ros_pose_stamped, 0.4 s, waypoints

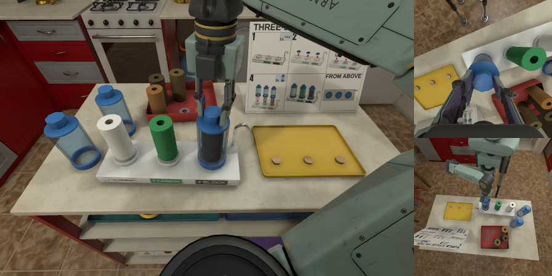R 543 73 210, 0 0 -100, 14 99 0, 40. Base. Head 13 48. Camera 233 17 473, 65 15 -74, 22 -98 0
pose: {position: {x: 0.5434, y: 0.0731, z: 0.2105}, orientation: {x: 0.068, y: 0.998, z: -0.001, w: 0.002}}
gripper: {position: 0.0400}
base: {forward: 0.0000, left: 0.0000, turn_left: 0.000}
head: {pan: 0.221, tilt: 0.838}

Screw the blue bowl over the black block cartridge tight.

pose: {position: {x: 0.5434, y: 0.0731, z: 0.2095}, orientation: {x: 0.492, y: 0.871, z: 0.002, w: -0.001}}
gripper: {position: 0.0302}
head: {pan: 0.218, tilt: 0.836}
